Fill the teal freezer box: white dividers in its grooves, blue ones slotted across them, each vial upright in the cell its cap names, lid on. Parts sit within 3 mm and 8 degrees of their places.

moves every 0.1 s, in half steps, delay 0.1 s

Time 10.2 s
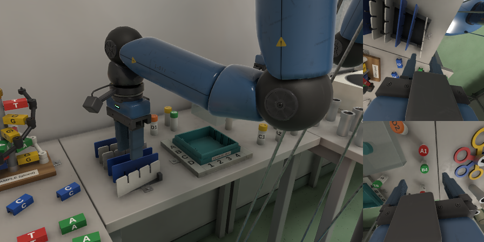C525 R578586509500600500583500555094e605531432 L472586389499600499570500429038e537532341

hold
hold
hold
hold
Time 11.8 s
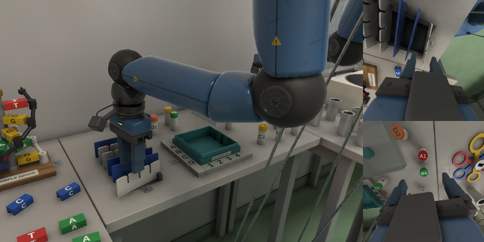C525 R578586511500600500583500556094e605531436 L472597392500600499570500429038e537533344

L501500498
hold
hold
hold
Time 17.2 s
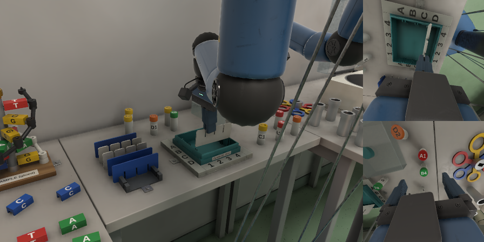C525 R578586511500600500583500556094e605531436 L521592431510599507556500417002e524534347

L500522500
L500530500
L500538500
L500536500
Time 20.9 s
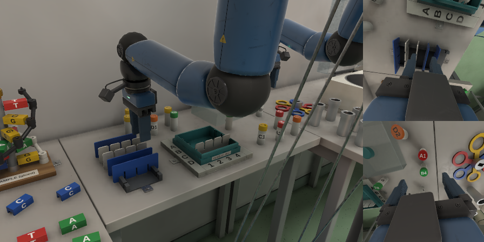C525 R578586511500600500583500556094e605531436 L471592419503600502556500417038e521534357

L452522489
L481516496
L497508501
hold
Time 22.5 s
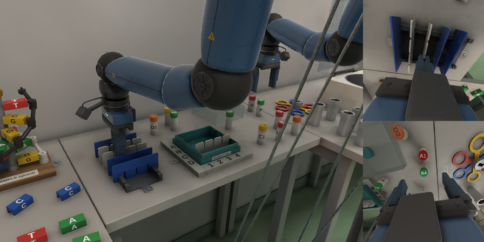C525 R578586511500600500583500556094e605531436 L460603417500600500555500416002e516534361

hold
hold
L500470500
L500438500
L503418499
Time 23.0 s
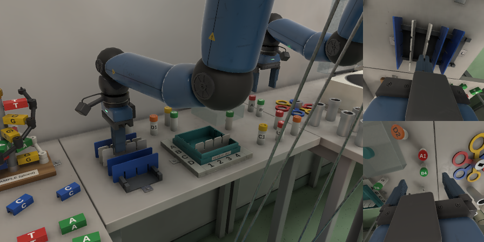C525 R578586511500600500583500556094e605531436 L459599417500600500555500416002e516534361

L512414504500500500500
L546436517
L585466532
L608484538
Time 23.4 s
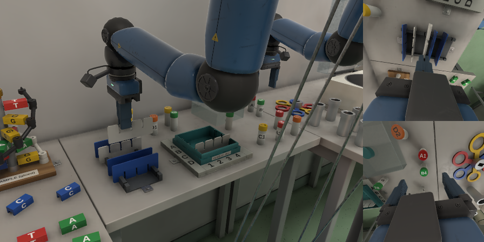C525 R578586511500600500583500556094e605531436 L466584419500600500555500416002e518534360

L615492541
L617498542
L614502542
L614510542
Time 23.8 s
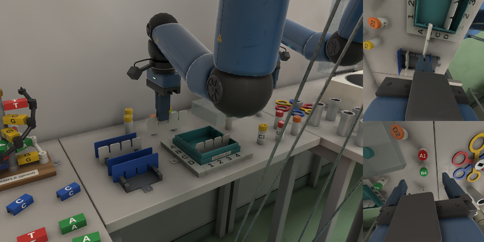C525 R578586511500600500583500556094e605531436 L491582428499600500555500416002e522534356

L611520540
L595532534
L576540528
L545534516
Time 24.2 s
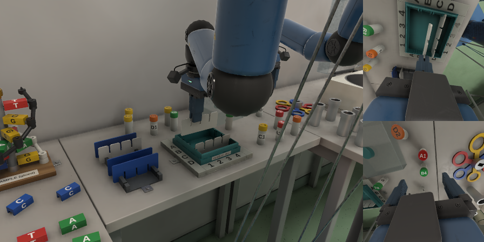C525 R578586511500600500583500556094e605531436 L513587436499600500555500416002e522534357

L517520507
L503510502
hold
hold
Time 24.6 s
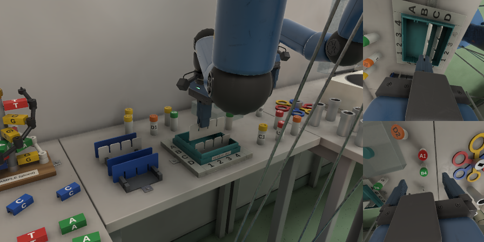C525 R578586511500600500583500556094e605531436 L517591438500600500555500416002e523534358

L500500500
hold
hold
L498504499500498500500
L498510499
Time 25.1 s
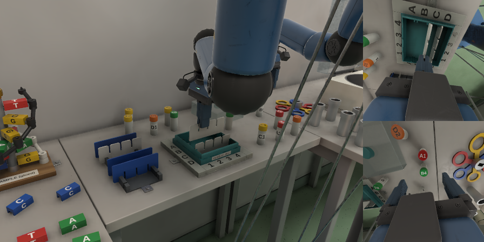C525 R578586511500600500583500556094e605531436 L517591438500600500555500417002e523534358

L500514500
L500520500
L500530500
L500536500
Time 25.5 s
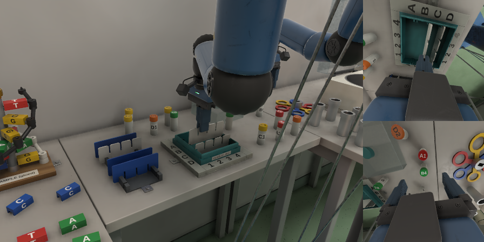C525 R578586511500600500583500556094e605531436 L516595438500600500556500417002e523534358

L500534500
L500526500
L500514500
hold
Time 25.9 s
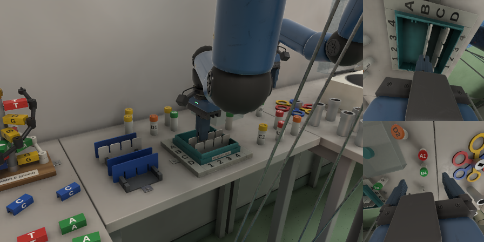C525 R578586511500600500583500556094e605531436 L516602438500600500556500417002e522534359

hold
L498500499500500500516
hold
hold
hold
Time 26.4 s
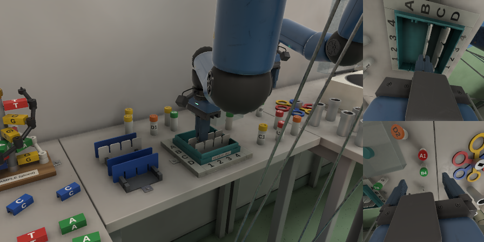C525 R578586511500600500583500556094e605531436 L516602438500600500556500417011e522534358

hold
hold
hold
hold
L500468500500500500520
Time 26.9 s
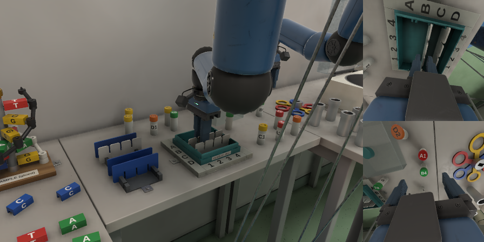C525 R578586511500600500583500556094e605531436 L516602438500600500556500417018e522534358

L489442498
L452450489
L410470479
L386484475
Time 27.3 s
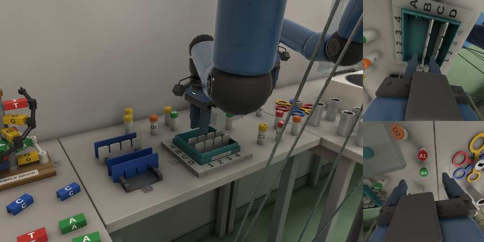C525 R578586511500600500583500556094e605531436 L512594437500600500556500417038e522534357

L378492472
L376496473
L376500473
L376506473
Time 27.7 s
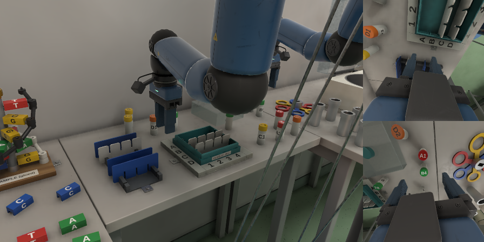C525 R578586511500600500583500556094e605531436 L486592431501600500556500417038e521534359

L378510472
L395516476
L419522483
L454520490
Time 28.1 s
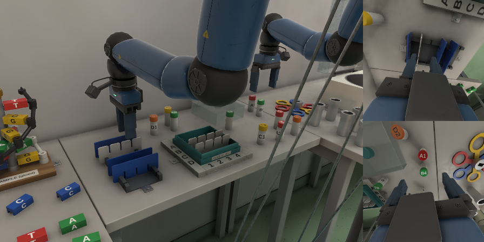C525 R578586511500600500583500556094e605531436 L461594425501600500556500417038e514533365

L483514496
L496508499
hold
hold
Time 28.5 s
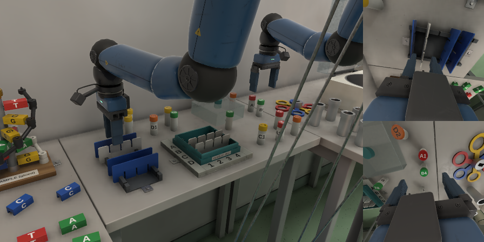C525 R578586511500600500583500556094e605531436 L455597423501600500556500417038e511533367

hold
hold
L499520502499500502462
L501538503
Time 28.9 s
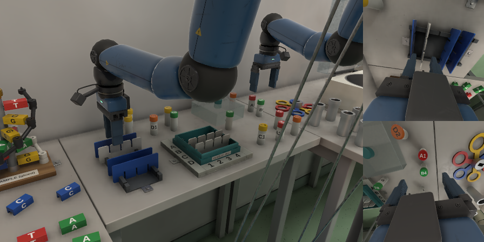C525 R578586511500600500583500556094e605531436 L455597423500600500556500417038e511533367

L502530501
L500512500
hold
hold
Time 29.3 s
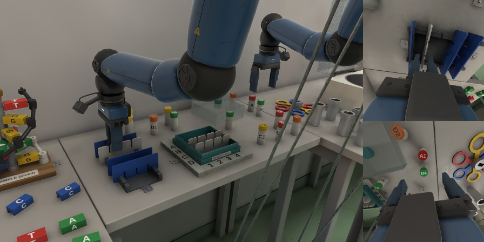C525 R578586511500600500583500556094e605531436 L455603424500600500556500417014e510532368

hold
hold
hold
hold
L501470498
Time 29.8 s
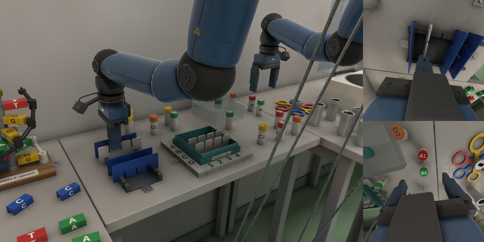C525 R578586511500600500583500556094e605531436 L455603424500600500556500417002e510532367

L501438498
L504418501
L511414505
L546436517
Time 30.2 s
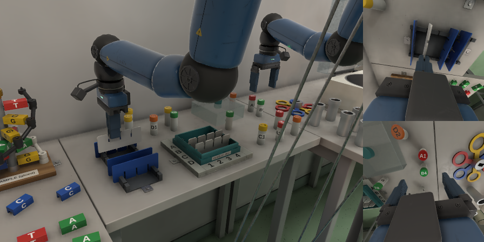C525 R578586511500600500583500556094e605531436 L455592424499600500556500417002e511533366

L585466532
L608486538
L614492539
L615498541
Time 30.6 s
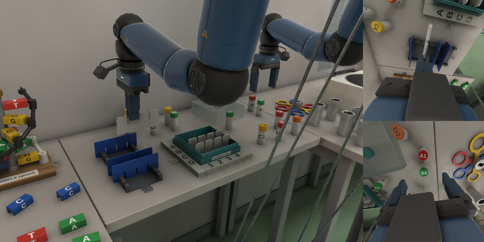C525 R578586511500600500583500556094e605531436 L471583430499600499556500417002e516533364

L615502541
L614510539
L611520540
L597532535
